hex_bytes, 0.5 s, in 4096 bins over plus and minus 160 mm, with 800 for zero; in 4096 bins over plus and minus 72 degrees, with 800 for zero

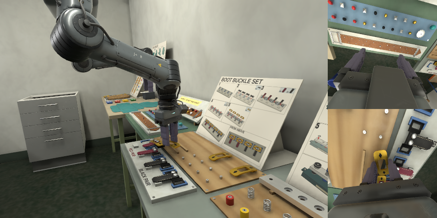R 4 270 743, 0 100 0, -71 0 -70, 33. L -103 128 1284, 0 100 0, 33 0 -94, 94. Base. Camera 1130, -1 20 98, 100 7 0

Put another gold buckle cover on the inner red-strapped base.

60B9FA8847FB7FDAA2C47800800800800800800000800800800
